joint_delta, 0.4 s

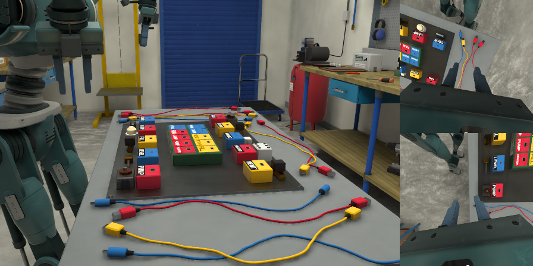R joints 89 90 -81 110 -69 98 -93, 331 -398 228, -13 28 -95, 90 43 0, 36. L joints 6 114 5 130 -53 82 -123, 284 306 287, -9 -17 -98, -35 93 -13, 36. Torso joints 471. Base. Camera 650 -1073 336, -10 96 -27, 99 11 0

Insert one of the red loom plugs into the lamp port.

R500500500500500501500500 L639413294472483536478500 B500500500
